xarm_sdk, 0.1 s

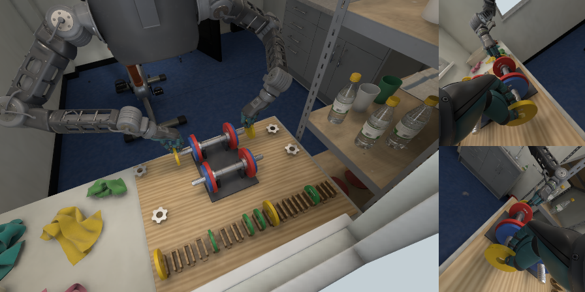R 305 -56 123, 17 1 -99, -8 100 0, 6, tips 15 36 124, 24 58 125, 6 57 125, -10 43 56. L 286 288 127, 0 -1 -100, -9 100 -1, 6, tips 15 -37 124, 24 -58 125, 6 -58 125, -10 -43 56. Base. Camera 888 -11 788, -62 16 -77, 32 94 -7
right.set_servo_cartesian([304.6, -56.4, 123.4, -179.7, 9.9, -175.5])
right.set_gripper_position(54)
right.move_thumb(15.5, 36.2, 124.3)
right.move_index(23.5, 57.7, 125.2)
right.move_middle(6.3, 56.9, 125.1)
right.move_ring(-10.2, 43.0, 55.8)
left.set_servo_cartesian([286.0, 288.2, 127.3, -179.5, -0.1, -175.1])
left.set_gripper_position(55)
left.move_thumb(15.0, -36.7, 123.9)
left.move_index(23.6, -57.7, 125.0)
left.move_middle(6.0, -58.1, 124.8)
left.move_ring(-10.0, -42.6, 56.3)
base.move(0.0, 0.0, 0.0)

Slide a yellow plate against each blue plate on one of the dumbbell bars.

right.set_servo_cartesian([305.6, -55.9, 125.2, -179.7, 10.0, -175.5])
right.set_gripper_position(0)
right.move_thumb(16.0, 56.2, 116.3)
right.move_index(21.7, 47.9, 121.6)
right.move_middle(5.4, 46.7, 120.0)
right.move_ring(-10.1, 42.6, 56.1)
left.set_servo_cartesian([279.0, 284.1, 127.7, -179.4, -0.2, -174.9])
left.set_gripper_position(0)
left.move_thumb(17.0, -55.7, 116.5)
left.move_index(21.8, -48.5, 121.8)
left.move_middle(5.5, -50.1, 121.0)
left.move_ring(-10.0, -41.8, 56.8)
base.move(0.1, 0.0, 0.0)
